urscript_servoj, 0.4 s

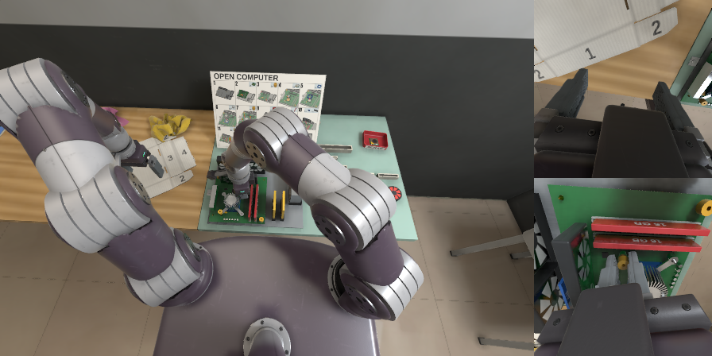R joints -45 43 33 77 0 27 121, 361 109 44, -1 -1 -100, -97 -24 1, 17. L joints 37 23 30 94 0 32 -38, 369 425 152, 1 0 -100, 0 -100 0, 94. Torso joints 805. Base. Camera 7 6 807, 48 2 -88, 5 -100 0
servoj([-0.7810, 0.7476, 0.5780, 1.3448, -0.0048, 0.4789, 2.1125]) # right
rq_move(209) # right
servoj([0.6530, 0.4065, 0.5203, 1.6448, 0.0022, 0.5623, -0.6547]) # left
rq_move(0) # left
set_torso([0.805])
set_base([0.000, 0.000, 0.0000])

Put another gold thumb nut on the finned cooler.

servoj([-0.7768, 0.6916, 0.5723, 1.3791, 0.0070, 0.5019, 2.1052]) # right
rq_move(176) # right
servoj([0.6532, 0.4038, 0.5212, 1.6476, 0.0023, 0.5606, -0.6549]) # left
